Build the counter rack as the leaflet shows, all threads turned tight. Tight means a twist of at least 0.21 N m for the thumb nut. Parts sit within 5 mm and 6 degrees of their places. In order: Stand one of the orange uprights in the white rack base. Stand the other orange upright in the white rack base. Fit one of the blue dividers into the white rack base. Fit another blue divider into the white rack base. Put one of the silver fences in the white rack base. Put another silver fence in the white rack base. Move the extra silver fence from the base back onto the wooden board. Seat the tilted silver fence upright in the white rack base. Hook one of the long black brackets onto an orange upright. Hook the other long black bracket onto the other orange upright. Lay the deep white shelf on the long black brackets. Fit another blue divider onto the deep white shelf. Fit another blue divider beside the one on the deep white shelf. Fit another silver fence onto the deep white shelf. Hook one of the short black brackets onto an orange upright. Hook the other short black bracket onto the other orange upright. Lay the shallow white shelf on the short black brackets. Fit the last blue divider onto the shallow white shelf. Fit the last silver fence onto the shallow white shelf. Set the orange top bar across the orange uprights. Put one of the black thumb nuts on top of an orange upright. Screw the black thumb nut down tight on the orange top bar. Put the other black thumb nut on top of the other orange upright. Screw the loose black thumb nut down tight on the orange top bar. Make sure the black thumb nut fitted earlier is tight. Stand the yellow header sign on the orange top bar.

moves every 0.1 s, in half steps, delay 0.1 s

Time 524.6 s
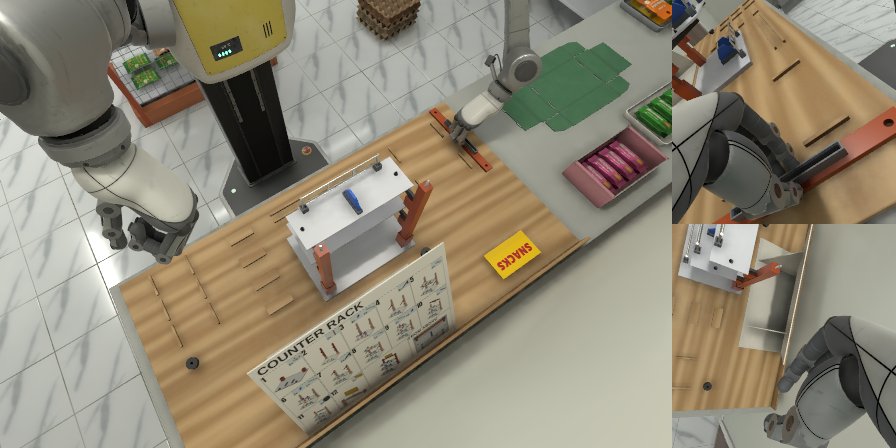C569 R438599279445576465583555490014t515530634i517572635m507547581r489543571e366542334 L585722406500600500584500554010t516463635i525438636m506436636r489438632e582610471

Lt503474490i497513494m500509497r500505498
Lt504465484i497518492m500510496r500506497
L496498500t504467484i497519491
Lt504467485i497520491
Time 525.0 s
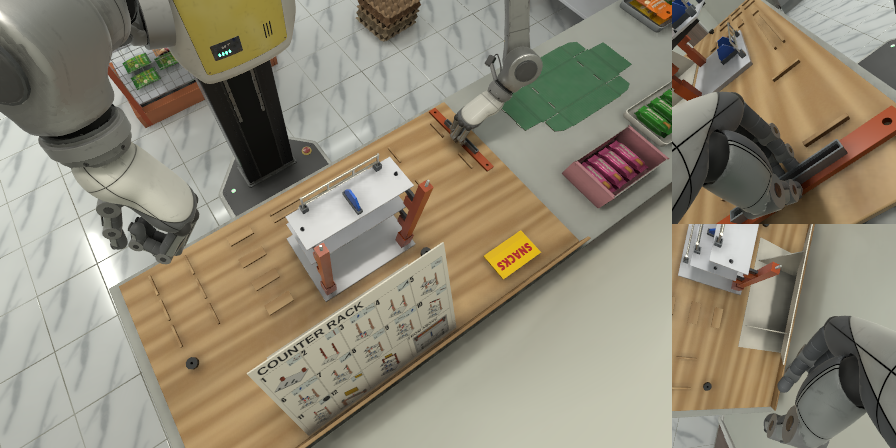C569 R438599279445576465583555490014t515530634i517572635m507547581r489543571e366542334 L585722406500600500584500554006t517461634i525439636m507439634r489440632e582610471

Lt504467485
Lt504467485i493518492
L498498502500502500500t504467485
Lt504467485
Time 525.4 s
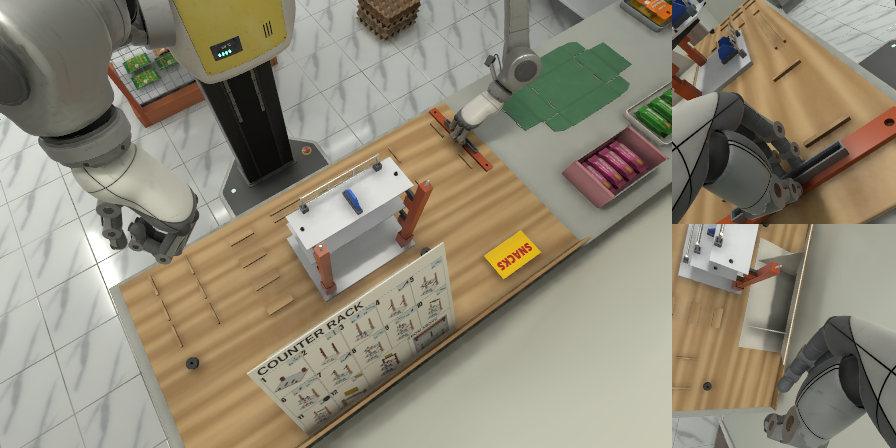C569 R438599279445576465583555490014t515530634i517572635m507547581r489543571e366542334 L585722406500600500584500555005t516462634i529441635m507440634r489440632e582610471

Lt504467484
L497486494500498500500t504467485
L491462487500496500500t504467485
L488452479500488500500t504468485i499520491
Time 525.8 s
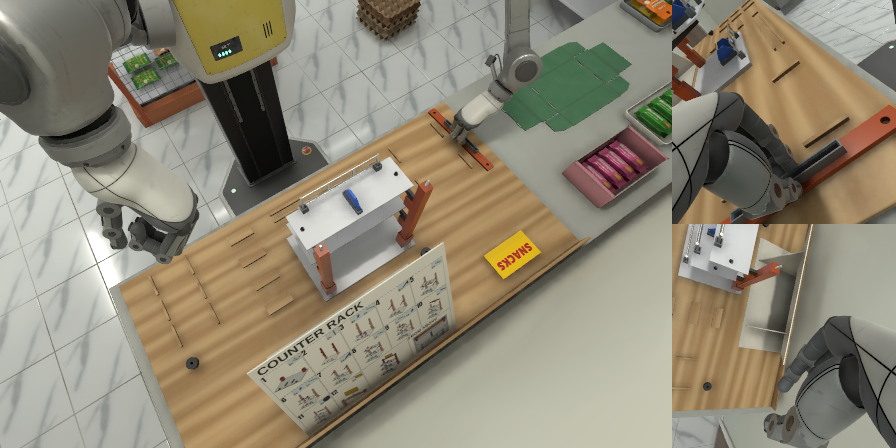C569 R438599279445576465583555490014t515530634i517572635m507547581r489543571e366542334 L585721406500600500584500554005t517461634i523440635m507440635r489440632e582610470

L485458472500476498500t504468485r500504498
L482466466500468500500t504467485i496519491
L480470462498464500500t504466485i490515493r500507497
L478474459498462500500t504466485
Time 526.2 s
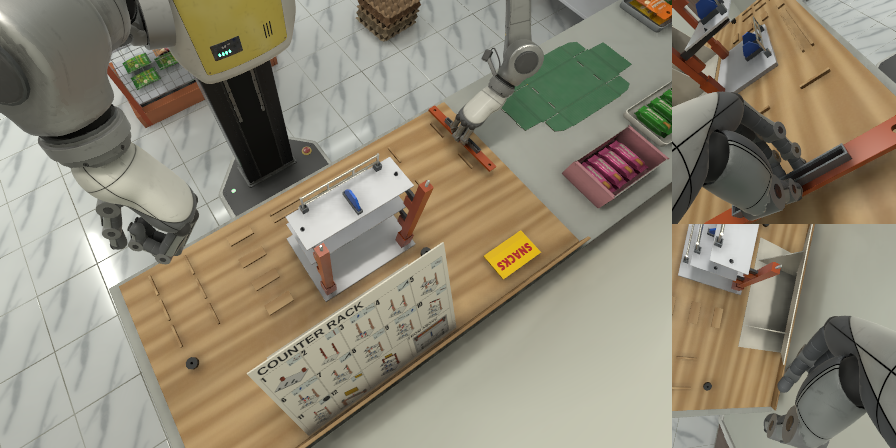C569 R438599279445576465583555490014t515530634i517572635m507547581r489543571e365542334 L583713401500600500577500564005t516463634i532443635m507440635r489439632e581605473

L479474457500462500500t505466484i494518491r500505498
L479476457500462500500t504467485i496520491
L477476455498462500500t504467485
L477478455498460500500t504467484
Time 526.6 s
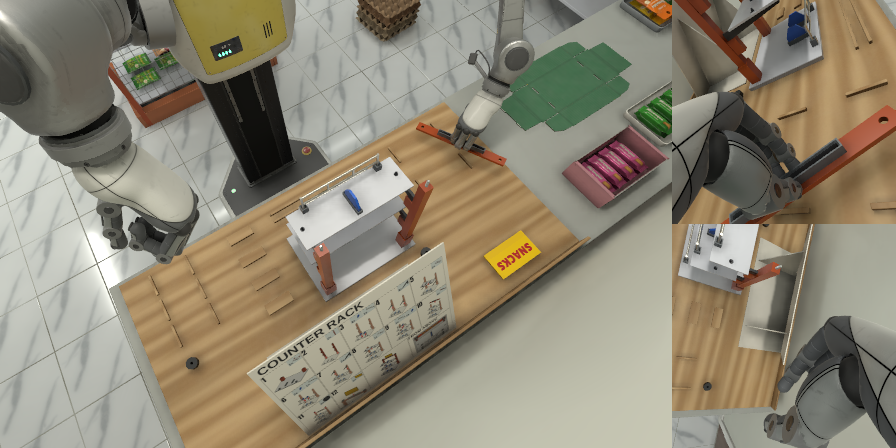C569 R438599279445576465583555490014t515530634i517572635m507547581r489543571e366542334 L579708391500600500553500585005t517461634i527440635m507440634r489441631e581601474

L477478455498460500500t505466484i491517492r500507497
L479478457500462498500t505466484
L478476459500462498500t505466484
L479472457498462500500t505467485r500503499
